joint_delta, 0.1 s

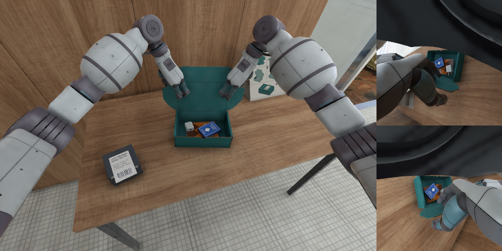R joints 82 29 -42 77 81 -100 -102, 815 -171 999, 38 1 -92, -64 73 -25, 57, tips 21 20 153, 29 97 155, 6 96 155. L joints 84 26 -47 79 80 -96 -94, 811 95 1000, 38 1 -92, 61 75 26, 59, tips 22 -18 153, 30 -98 155, 6 -97 155. Torso joints 487. Base. Head 2 48. Camera 190 3 1450, 67 3 -74, 4 -100 0

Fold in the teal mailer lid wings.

R489506511517501519540501t500500500i500500500m500500500 L488506511518495519540499t500500500i500500500m500500500 B500500500
